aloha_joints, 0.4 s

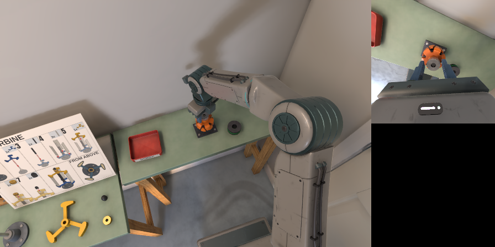R joints 25 45 38 90 -31 55 -4, 626 2 116, 1 1 -100, 45 -90 -1, 44. Torso joints 558. Base. Camera 198 123 907, 47 -5 -88, -30 -95 -11
[0.437, 0.780, 0.660, 1.575, -0.538, 0.963, -0.072, 0.40, 0.558, 0.000, 0.000, 0.000]

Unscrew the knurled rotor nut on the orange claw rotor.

[0.302, 0.726, 0.448, 1.574, -0.362, 0.916, 0.725, 0.40, 0.558, 0.000, 0.000, -0.001]
